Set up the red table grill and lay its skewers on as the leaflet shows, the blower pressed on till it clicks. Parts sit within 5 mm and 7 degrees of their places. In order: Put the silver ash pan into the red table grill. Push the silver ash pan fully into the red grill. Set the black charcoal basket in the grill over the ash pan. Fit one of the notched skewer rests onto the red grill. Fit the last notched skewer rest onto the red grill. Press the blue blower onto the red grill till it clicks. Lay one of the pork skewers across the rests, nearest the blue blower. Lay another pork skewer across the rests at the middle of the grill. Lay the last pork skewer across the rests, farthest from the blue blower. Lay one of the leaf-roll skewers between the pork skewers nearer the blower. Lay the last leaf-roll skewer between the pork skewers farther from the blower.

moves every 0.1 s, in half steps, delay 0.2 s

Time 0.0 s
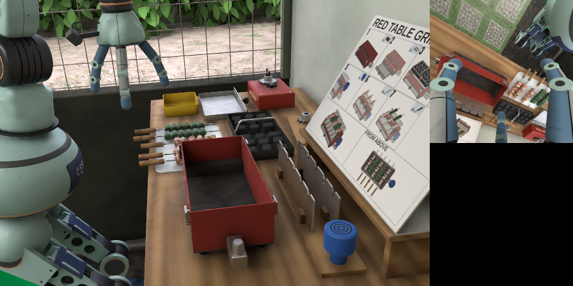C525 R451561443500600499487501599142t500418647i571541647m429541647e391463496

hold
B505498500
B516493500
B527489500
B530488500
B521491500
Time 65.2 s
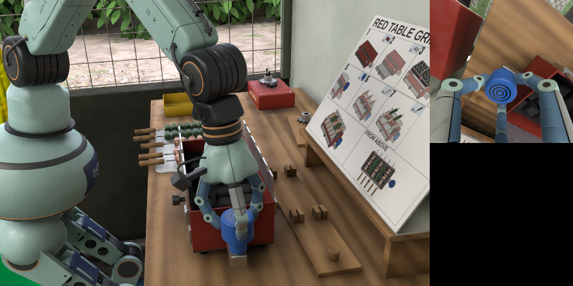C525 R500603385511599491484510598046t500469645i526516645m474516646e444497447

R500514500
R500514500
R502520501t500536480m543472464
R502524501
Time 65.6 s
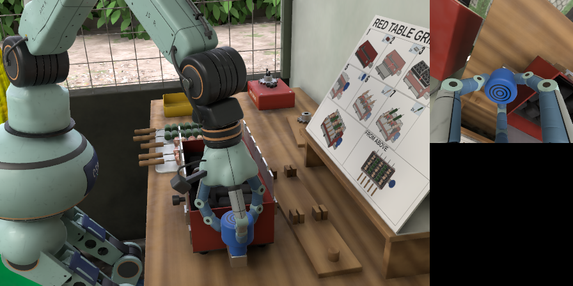C525 R500604385511599491484511598046t500470645i526516645m474516645e444497446

R500530500i457474466m544474465
R500534500
hold
hold
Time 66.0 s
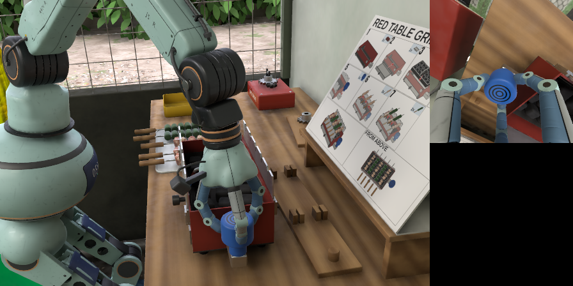C525 R500605385512599490484511598046t500469645i526516644m474516645e444498446

R502522499
R502512499
R502502499
R502496499
R502494499
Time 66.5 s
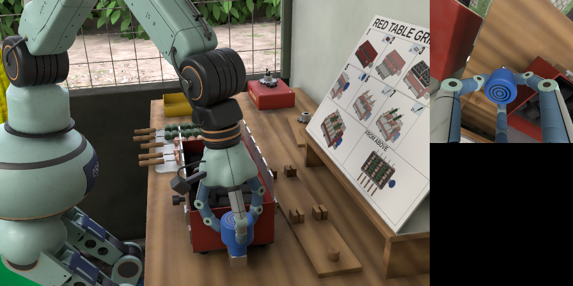C525 R500604385511599491484511598046t500469645i526516645m474516645e444497446

hold
hold
R500500500
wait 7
Rt500527488i466480480m534479479
R502498499t500508497i489493496m511493496
R502496499t500499500i501500500m499500500
R502496499t500497500i502501500m498501500
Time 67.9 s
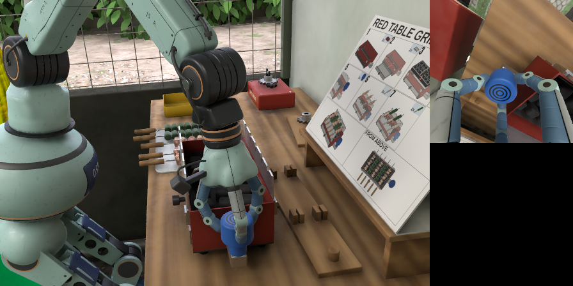C525 R500604385511599491484511598046t500469645i526516645m474516645e444497446

Rt500495500i504502500m495503500
Rt500493501i505502500m494503500
Rt500495501i505502500
hold
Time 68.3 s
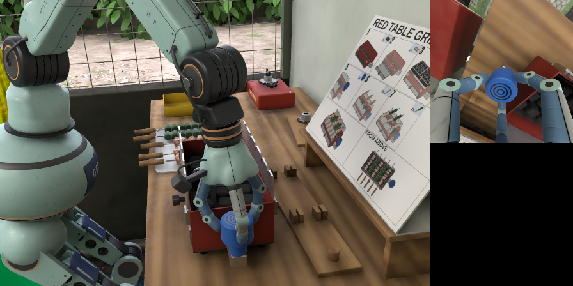C525 R500604385511599491484510598054t500465645i530518646m471518646e444497446

R500496500t500499501i501500501m498500501
R500476500i500500501
R499454504t500504501i496498501m503497501
R496440522t500505500m504497500
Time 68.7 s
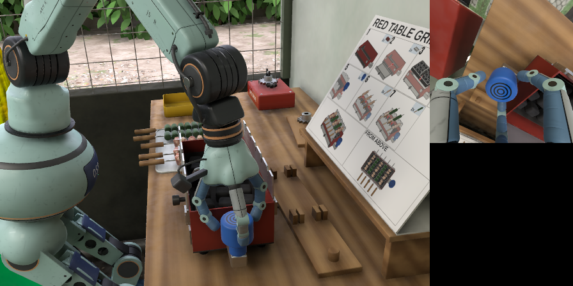C525 R500603385511599491484510598064t500460646i535520646m466520646e444497446

R491436544501500502500t500505500i495497500m505497500
R484452571t500505499i494496498m507496498
R479470593503500503500t500519493i477486490m523487490
R478482603503502503500t500510497i488493496m512493496
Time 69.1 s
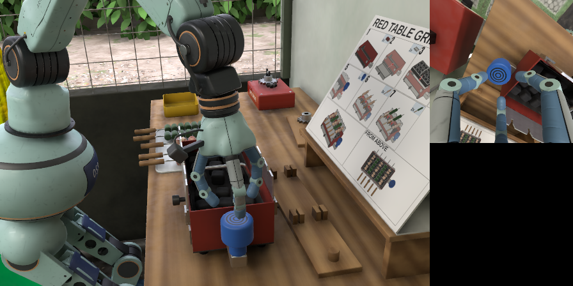C525 R499592390511599491484511598055t500465647i531518647m469518647e440490452

R478490603503502503500t500495502i505503503m494504503
R478494603t500489504
R477494606503502503500
R476492604503502505500
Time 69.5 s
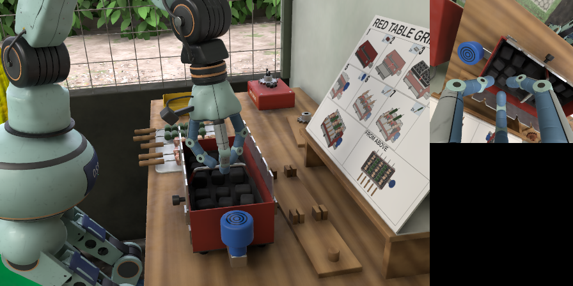C525 R495587411509599492485509598029t500475644i519510643m481511643e434479466

R478492603i502501500
R479494605505500503500
R477496606505500503500
R478504603503502503500
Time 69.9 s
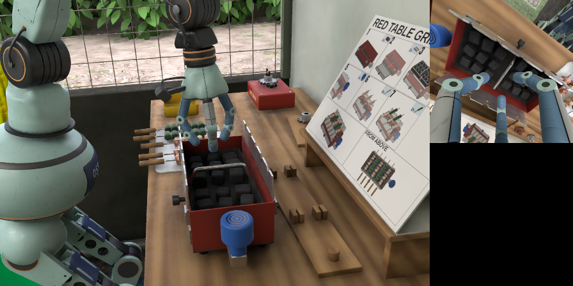C525 R490585434507600493486508599049t500467646i528516647m472517647e427472478

R478512603503502503500
R479524599
R478534597505500503500
R478540595505502505500
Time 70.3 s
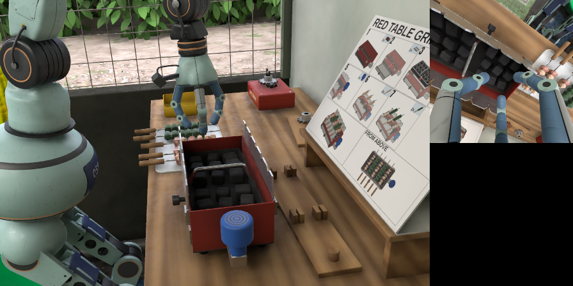C525 R485586457505600495486506599050t500467646i529516647m471517647e420468487

R480542594
R480544596
R478544597503500503500
R478542595
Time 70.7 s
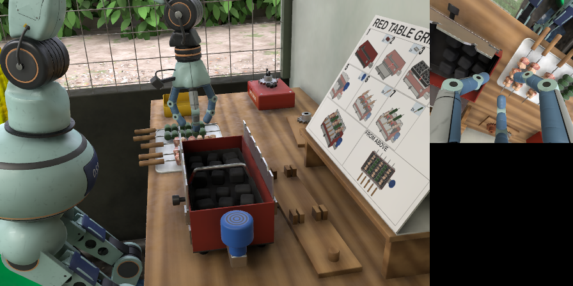C525 R480594478503600497487504599050t500467646i529516647m471517647e420468491

R480542594505502503500
R480544594
R482540588502502501500
R486532570
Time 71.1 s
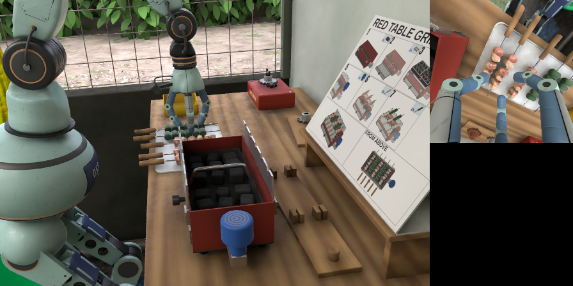C525 R475604500501600498488502599050t500467646i529516647m471517647e425470496

R490522548502500501500
R494512524
hold
hold
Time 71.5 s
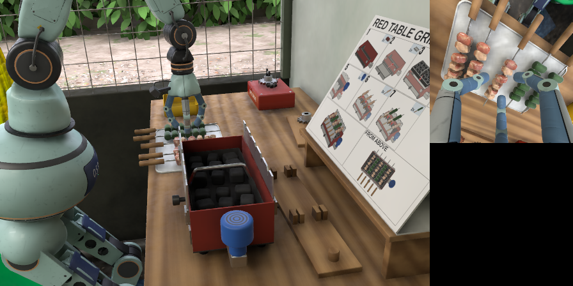C525 R472611515500600499489501599050t500467646i529516647m471517647e430473502

hold
hold
R505516505
R507534511502498499500
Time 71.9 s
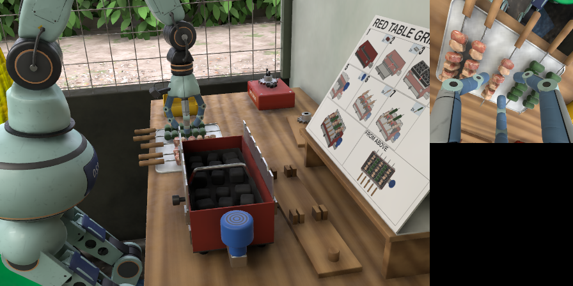C525 R472612516500600499488501599050t500467646i529516647m471517647e431474503

R506540509
R505536505500498500500
R502532501
R500528500
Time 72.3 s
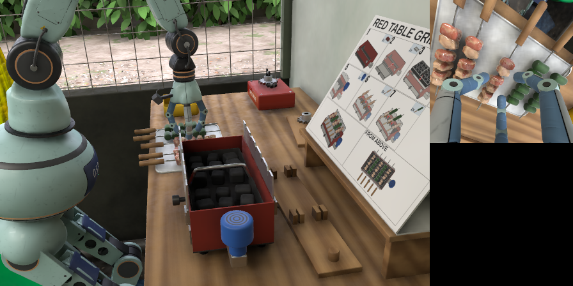C525 R473617518500600500488500599050t500467646i529516647m471517647e436477505

R500516500
hold
hold
Rt500506500i494497500m506496500
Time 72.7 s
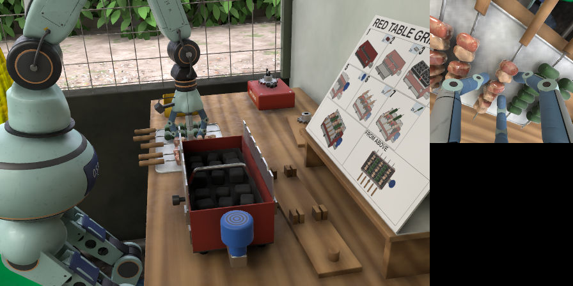C525 R473623518500600500487500599050t500467646i529516647m471517647e441481506

Rt500502500i498499499m503498499
Rt500504499i493496498m507496498
Rt500505500i495498500m505497500
Rt500504500i497498500
Rt500498501i497498501m499501501
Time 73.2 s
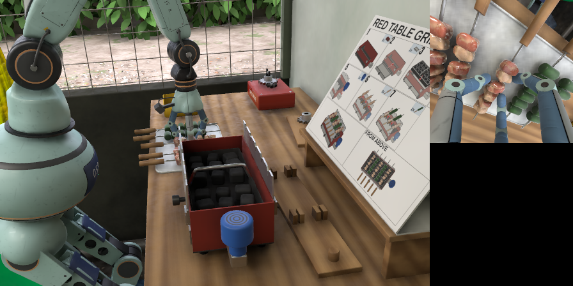C525 R473623518500600500487500599041t500470646i525514646m476514646e441481506

Rt500498500i496497500
Rt500504499i497498499m504497498
R500498500t500507498i496497498m507495497
R500478500
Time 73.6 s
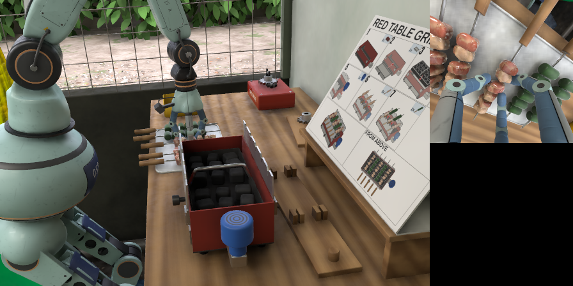C525 R473623518500600500487500599037t500470647i520512647m477514647e441481506

R501454496t500506498i497497498m504497499
R505438474m502497499
R509430448
R514432428
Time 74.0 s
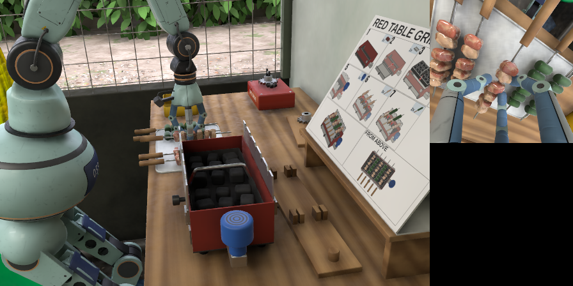C525 R474616517500600500487500599032t500472647i518512646m482512646e437478505

R515436417i499496499
R516440415498500501500i499497499m503497498
R518440414
R518438412
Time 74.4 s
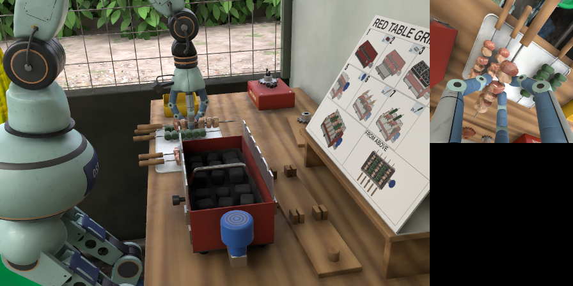C525 R476602501500600500487500599031t500472647i518512645m482512646e425470497

R518438412
R519442408i498498499m501497500
R519448408496500499500
R520460404
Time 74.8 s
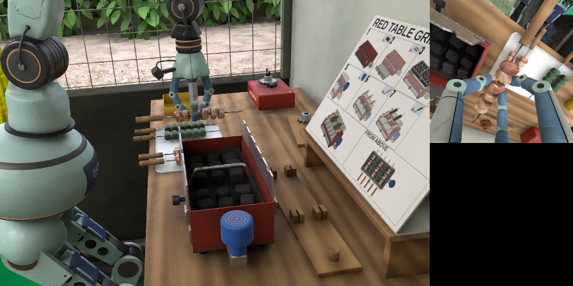C525 R480588482500600500487500599031t500472647i518512645m483512645e417467492

R521472399
R521486395
R521496393
R521502395
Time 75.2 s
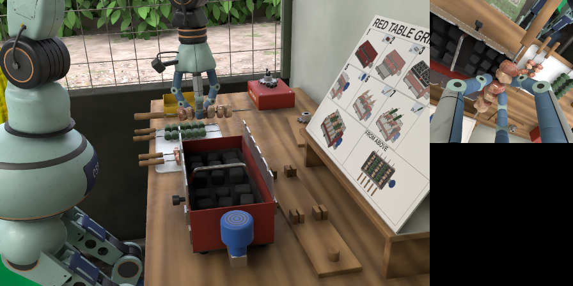C525 R484580460501600499487501599031t500473647i518513645m483512646e417467488

R521504395496500499500
R521506393
R520508395
R521510395i499496499m502496499
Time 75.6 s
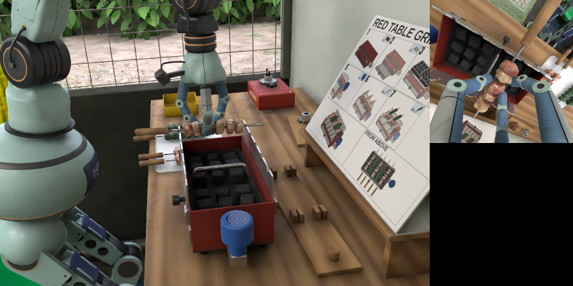C525 R488581437500600498487502599031t500473647i518513645m483512646e425471480

R521510401
R516508419496502499500
R510504444
R505502472
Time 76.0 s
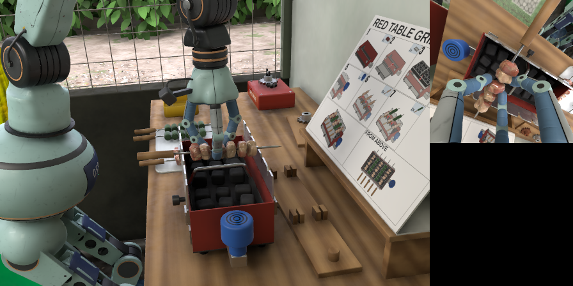C525 R493583415500600497487503599031t500473647i518512645m483512646e434478468

R502500491
hold
hold
R501500502
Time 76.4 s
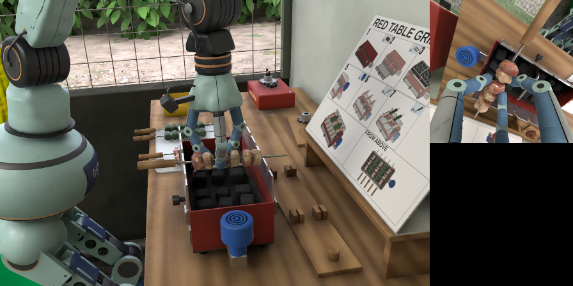C525 R494583409501600496488504599031t500473647i518512645m483512646e436481463

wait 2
R500518500
R501534502501498498500
R501538502
R498532501
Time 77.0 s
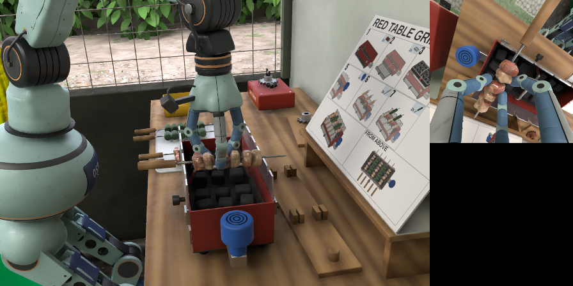C525 R494584409501600496488505599031t500473647i518512645m483512646e436481463

R498530501
R500524500t500504499i499498499m501496499
R501514502t500501500i500499500m500499500
Rt500499500i501500500m499501500
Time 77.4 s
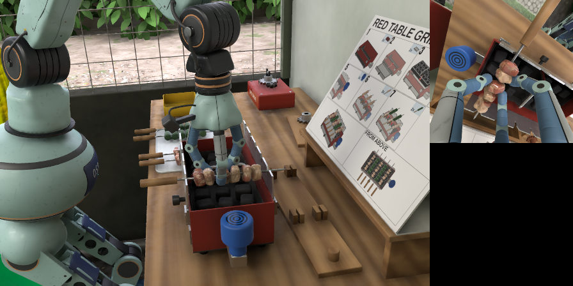C525 R494592409502600496487504599031t500472647i518512645m483512646e438484461

Rt500497500i503502500m497502500
Rt500495499i505503500m495503500
Rt500492500i510505501m489505501
Rt500496500i509504501m490504501
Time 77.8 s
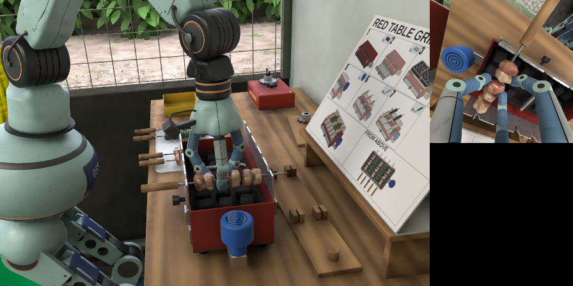C525 R494594409502600496487504599034t500470647i519513645m482513646e439484461

hold
Rm496501500
Ri502500501
R501500502
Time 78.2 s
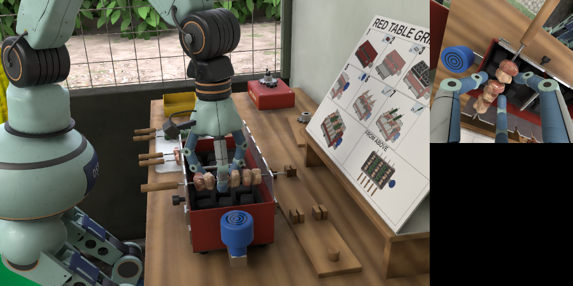C525 R494594409502600496487504599052t500464647i528517646m472517647e439484461

Ri501500500
hold
hold
R500480500t500502500i498499500m502499500
R499458504t500505499i494496499m506496499
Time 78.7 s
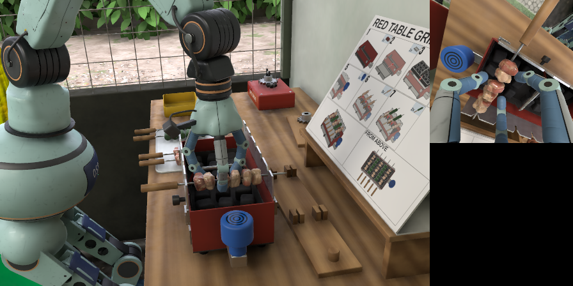C525 R494594410502600496487504599054t500465647i530517647m470518646e439484461

R493452529t500502500i498499500m502499500
R488460557t500505499i495497499m505497499
R482474581t500501500i499500500m501499500
R479490593502502501500t500504499i495497499m505497499
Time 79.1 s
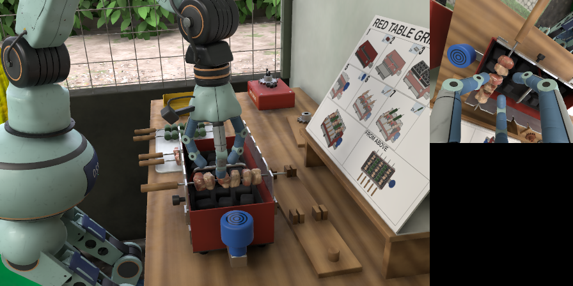C525 R493587412502600496487504599046t500468646i527515646m473515646e436481464

R479500599t500500501i501501501m499501501
R479504599
R479504599502500501500
R481504598
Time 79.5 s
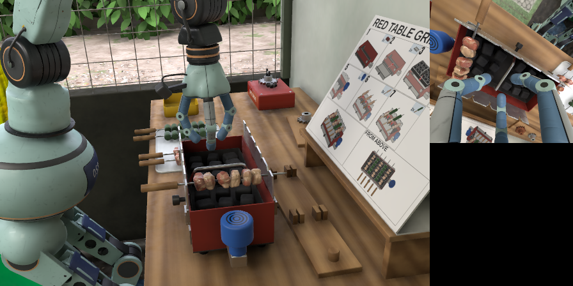C525 R489584432502600497488504599040t500471646i524514646m476514646e429474476

R481508598502500501500
R479514599502500501500
R478526595
R481536592502500501500
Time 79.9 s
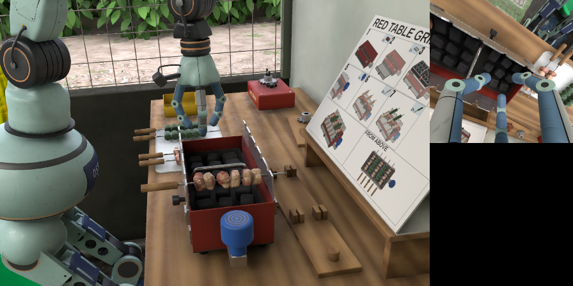C525 R485585453501600497488503599044t500470647i526515647m474515647e422469485

R482544588
R482552586
R482554581
R482556581502502501500
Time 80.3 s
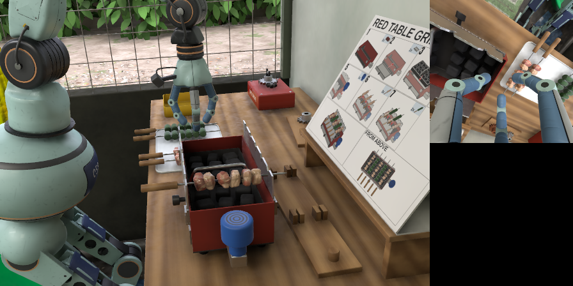C525 R480593474500600498488502599044t500470647i526515647m474515647e421468490

R484556579
R485554574504500499500
R486544562
R491530542
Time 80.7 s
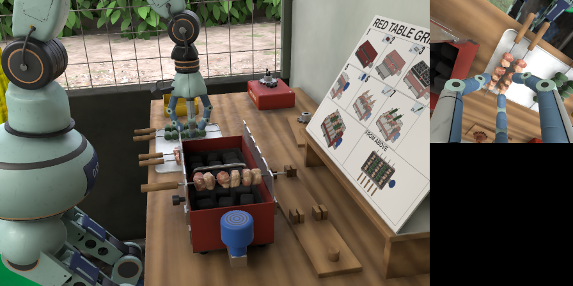C525 R477605492500600498489502599044t500470647i526515647m474515647e427471494

R496516522
hold
R500500500
hold
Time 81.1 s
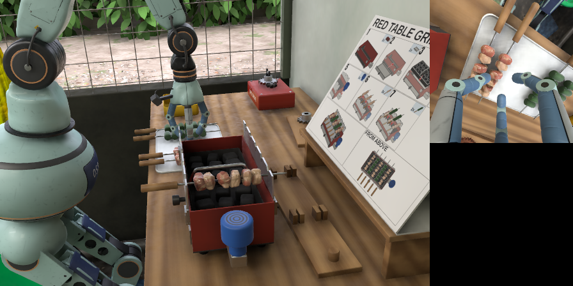C525 R475612502500600500489500599044t500470647i526515647m474515647e432474497

hold
R500514500
R498526501501498502500
R498530501
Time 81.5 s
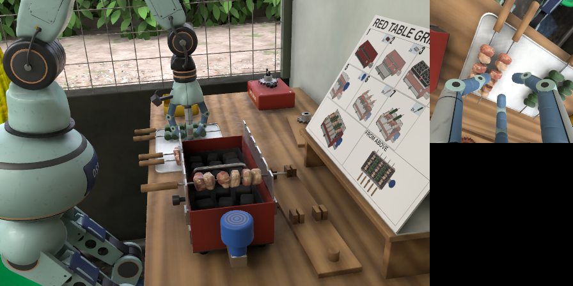C525 R475612502500600500489500599044t500470647i526515647m474515647e432474497

R500524500
R498514501
hold
hold
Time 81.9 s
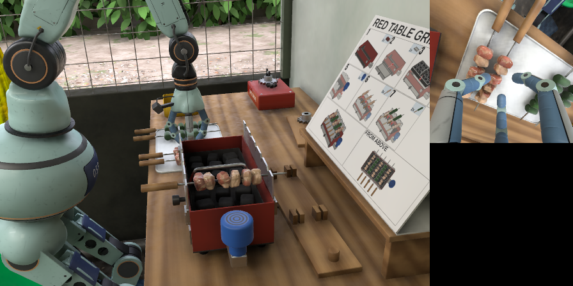C525 R475618502499600500488500599044t500470647i526515647m474515647e437477498

hold
R500504500
R500508500
R499510498
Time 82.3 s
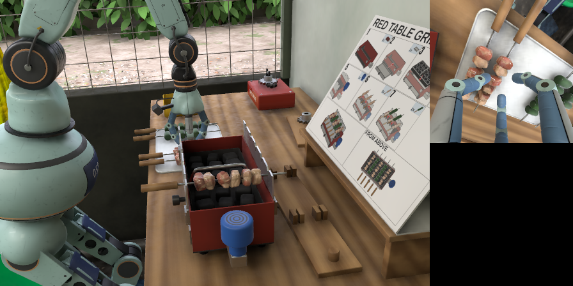C525 R474618502500600500488500599044t500470647i526515647m474515647e437477498

R501512498
R502512499
R501512502499500498500
R498512501
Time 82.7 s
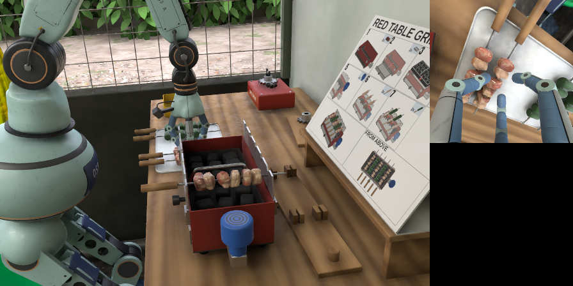C525 R474621502499600500488500599044t500470647i526515647m474515647e439478498

R500512500
R502508499
R500504500
hold
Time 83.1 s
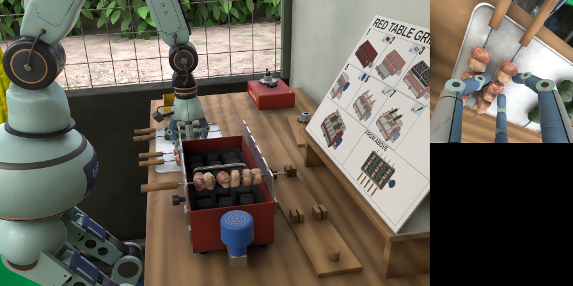C525 R475623502500600500488500599044t500470647i526515647m474515647e441480498

hold
hold
Rt500506500i495497500m505497500
hold
Rt500501500i495497500m505497500
